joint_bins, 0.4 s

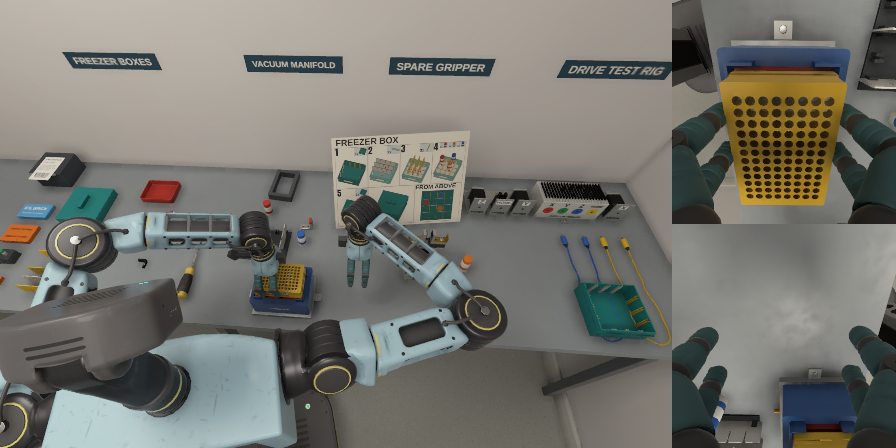R joints -29 85 31 128 -92 94 50, 354 -360 124, 0 1 -100, -97 26 0, 102, tips 19 -59 131, 19 59 131, -19 59 131, -19 -59 131. L joints 111 -9 -109 86 -67 70 73, 360 -127 119, 0 -1 -100, 97 -26 0, 77, tips 19 46 131, 19 -48 131, -19 -48 131, -19 46 131. Torso joints 706. Base. Camera -80 -239 943, 57 -9 -82, -18 -98 -3

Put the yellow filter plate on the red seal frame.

128 128 128 128 128 128 128 233 128 128 128 128 128 128 128 128 128 128 128 128 127 128 127 128 127 127 128 159 127 140 129 128 109 129 128 113 129 128 144 130 128 128 128 128
